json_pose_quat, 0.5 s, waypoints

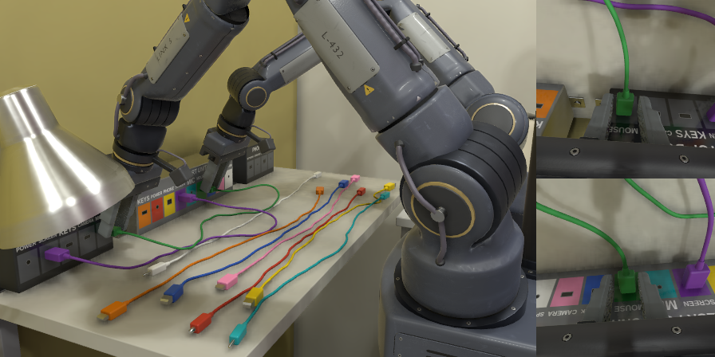R 597 -111 52, 42 0 -91, 1 100 0, 27. L 596 185 52, 39 0 -92, 1 100 0, 27. Base. Camera -3 818 345, 43 -87 -25, -89 -45 0
{"right": {"position": [0.597, -0.111, 0.052], "rotation": [0.213, 0.002, 0.977, -0.002], "gripper": 0.027}, "left": {"position": [0.596, 0.185, 0.052], "rotation": [0.200, 0.004, 0.980, 0.001], "gripper": 0.027}, "base": [0.000, 0.000, 0.000]}

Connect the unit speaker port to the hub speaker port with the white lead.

{"right": {"position": [0.579, -0.139, 0.083], "rotation": [0.213, 0.120, 0.969, -0.027]}, "left": {"position": [0.582, 0.186, 0.081], "rotation": [0.201, -0.107, 0.973, 0.024]}}
